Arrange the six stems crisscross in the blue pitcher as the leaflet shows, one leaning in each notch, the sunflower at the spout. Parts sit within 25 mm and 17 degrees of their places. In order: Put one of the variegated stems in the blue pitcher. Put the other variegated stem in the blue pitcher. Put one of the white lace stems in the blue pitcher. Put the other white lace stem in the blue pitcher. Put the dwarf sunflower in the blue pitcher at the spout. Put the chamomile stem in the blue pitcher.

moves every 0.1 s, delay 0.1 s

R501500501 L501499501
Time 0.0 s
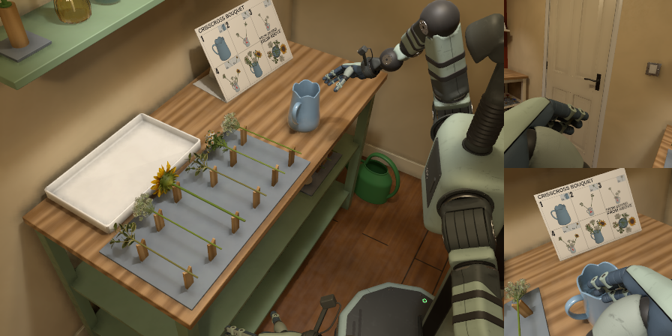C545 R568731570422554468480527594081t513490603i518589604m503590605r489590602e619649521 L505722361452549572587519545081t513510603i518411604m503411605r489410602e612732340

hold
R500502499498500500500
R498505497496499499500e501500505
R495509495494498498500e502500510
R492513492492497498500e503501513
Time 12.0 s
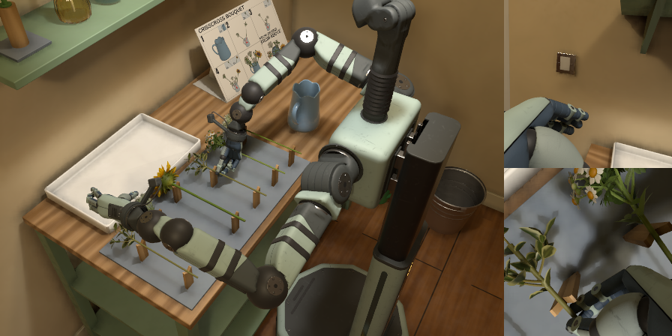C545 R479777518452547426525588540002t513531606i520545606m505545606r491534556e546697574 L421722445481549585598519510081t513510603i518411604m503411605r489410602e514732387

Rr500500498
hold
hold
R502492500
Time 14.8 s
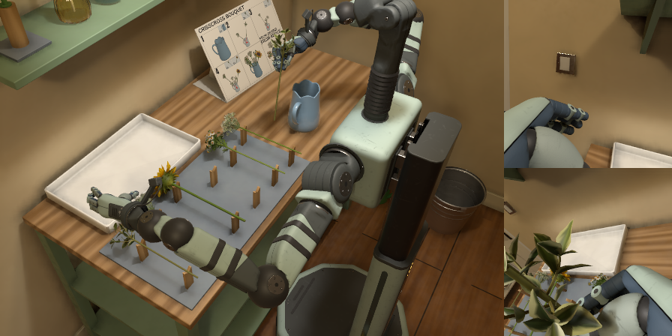C545 R527711564475529408416542536001t511530605i520542605m505546605r491534554e630697607 L421722446481549585598519510081t513510603i518411604m503411605r489410602e513732387

hold
hold
hold
hold
R511499507500498504500
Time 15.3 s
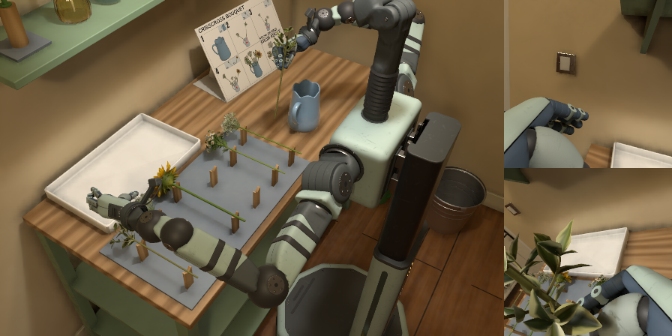C545 R528710564476530408416540535001t511530605i520542605m505546605r491534554e632699607 L421722445481549585598519510081t513510603i518411604m503411605r489410602e513732387

R521499514501495508500
R532498522501493512500
R538498525501493514500
R542499526501493517500
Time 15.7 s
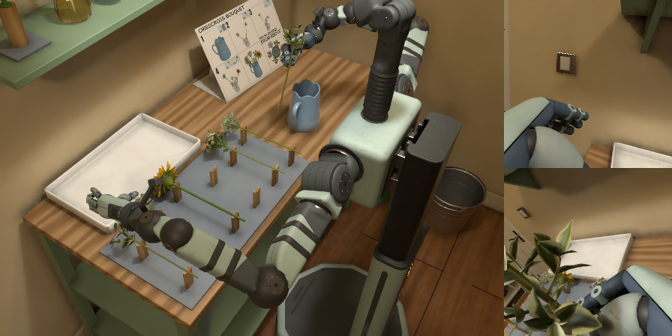C545 R535710569478528407410532531001t511530605i520542605m505546605r491534554e638707606 L421722445481549585598519510081t513510603i518411604m503411605r489410602e513732387

R541500522501493517500
R538503518501493516500
R533507514501494515500
R522515508501496510500
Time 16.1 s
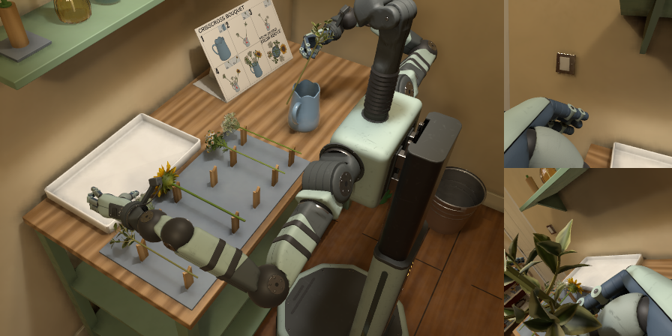C545 R552710579481525405403509522001t511530605i520542605m505546605r491534554e648726601 L422722446481549585598519510081t513510603i518411604m503411605r489410602e513732387

R510523504501498505500
R503528502
R501530502502499500500
R501529502
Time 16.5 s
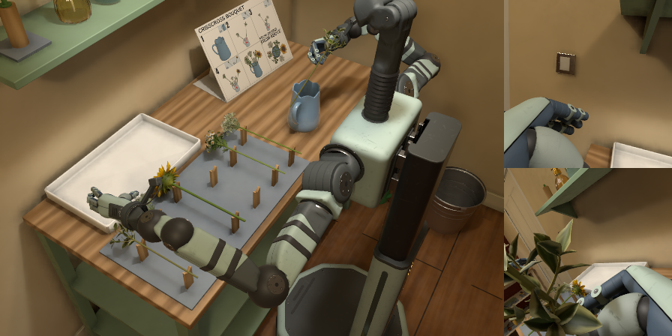C545 R557719582482524405402499518001t511530605i520542605m505546605r491534554e651734597 L421722446481549585598519510081t513510603i518411604m503411605r489410602e513732387

R501528503502500499500
R501526504503501500500
R501525505
R501524507502500500500
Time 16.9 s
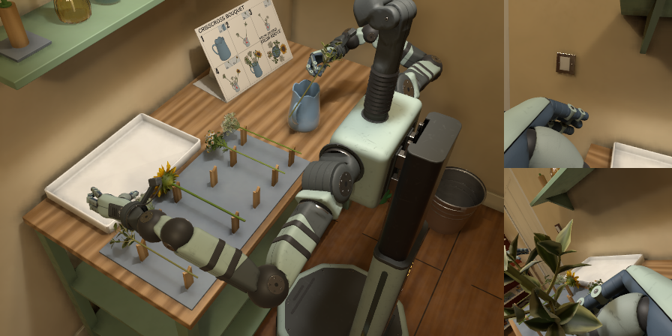C545 R557731583482527405402498518001t511530605i520542605m505546605r491534554e653735596 L421722446481550585598519510081t513510603i518411604m503411605r489410602e513732387

R501523507502500500500
R500522507
R500521507
R501520507501500500500
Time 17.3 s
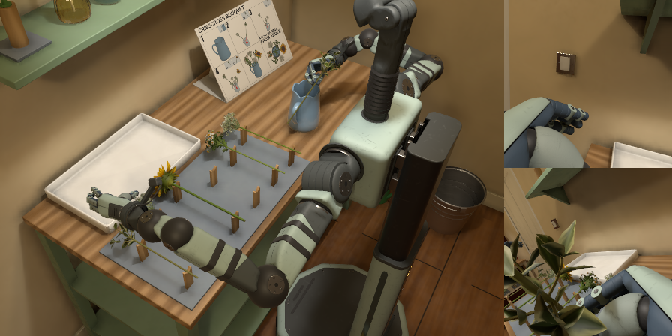C545 R557741586481529406402498519001t511530605i520542605m505546605r491534554e653734596 L421722446481550585598519510081t513510603i518411604m503411605r489410602e513732387

R501518507
R501515505501500501500
R501513504
R501510503501500500500
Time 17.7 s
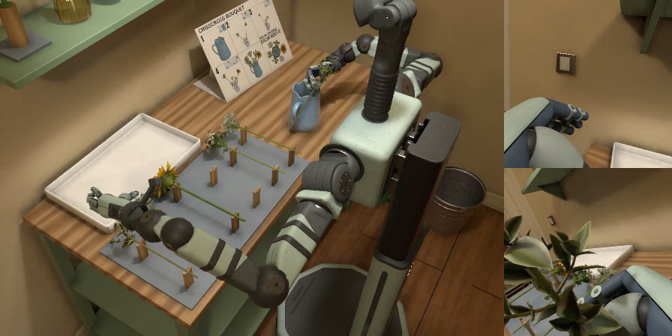C545 R557748589481530406402497519001t511530605i520542605m505546605r491534554e653733596 L421722446481550585598519510081t513510603i518411604m503411605r489410602e513732387

R501509503501500500500
R501506502
hold
hold
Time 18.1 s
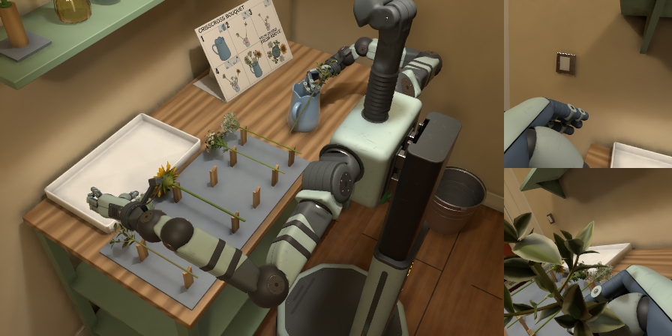C545 R557752590481531407402497518001t511530605i520542605m505546605r491534554e652732597 L421722446481550585598519510081t513510603i518411604m503411605r489410602e513732387

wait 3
R500499499
hold
hold
R501500499
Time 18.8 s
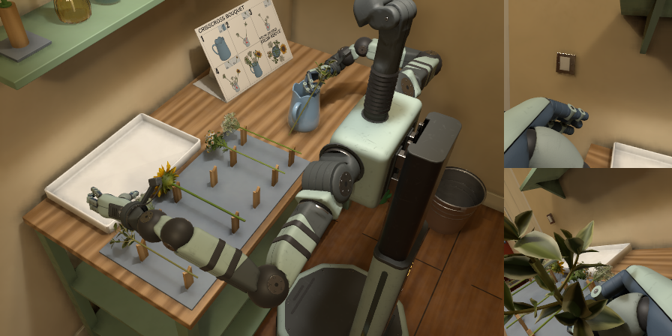C545 R557752590481531407402497518001t511530605i520542605m505546605r491534554e652732597 L421722446481550585598519510081t513510603i518411604m503411605r489410602e513732387

hold
R502499499
R506493498
R510485496
R514478493
R514471492501499498500
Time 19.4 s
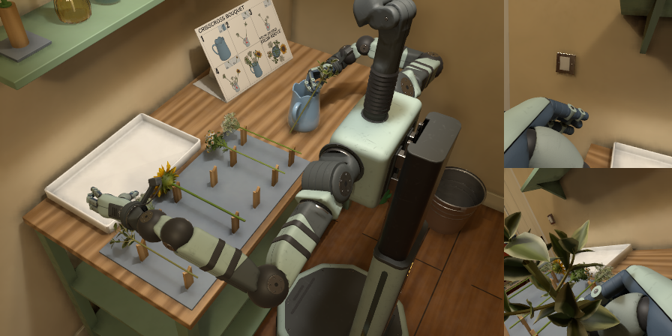C545 R558750589481531407402497519001t511530605i520542605m505546605r491534554e653733596 L421722446481550585598519510081t513510603i518411604m503411605r489410602e513732387

R506462491501496495500
R495454491500494493500
R483452493500493492500
R474454497500493492500
